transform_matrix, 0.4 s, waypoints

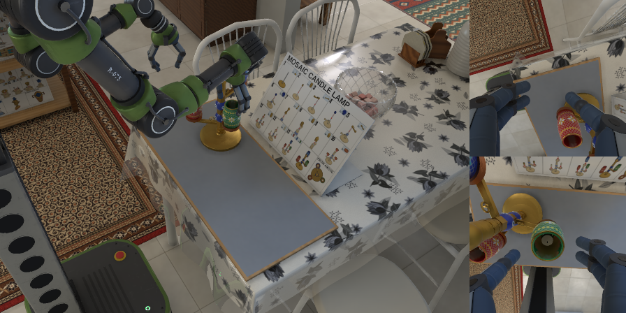R 570 -24 1011, 0 -1 -100, 16 -99 1, 80, tips 0 -49 145, 12 48 147, -12 48 147. L 505 284 988, -1 0 -100, 93 -36 0, 50, tips 0 34 146, 12 -33 146, -12 -33 147. Base. Camera -29 -922 1892, 40 57 -72, 84 -54 3
right matrix: 0.987 0.163 0.003 0.570 0.163 -0.987 -0.007 -0.024 0.002 0.008 -1.000 1.011; gripper: 0.080; thumb: 0.000 -0.049 0.145; index: 0.012 0.048 0.147; middle: -0.012 0.048 0.147
left matrix: 0.360 0.933 -0.005 0.505 0.933 -0.360 -0.001 0.284 -0.003 -0.004 -1.000 0.988; gripper: 0.050; thumb: 0.000 0.034 0.146; index: 0.012 -0.033 0.146; middle: -0.012 -0.033 0.147
base: 0.000 0.000 0.000

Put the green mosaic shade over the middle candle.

right matrix: 0.987 0.162 -0.001 0.500 0.162 -0.987 -0.008 -0.052 -0.002 0.008 -1.000 1.016; gripper: 0.081; thumb: 0.000 -0.050 0.145; index: 0.012 0.049 0.146; middle: -0.012 0.049 0.147
left matrix: 0.360 0.933 -0.005 0.505 0.933 -0.360 0.000 0.284 -0.002 -0.004 -1.000 0.988; middle: -0.012 -0.033 0.146
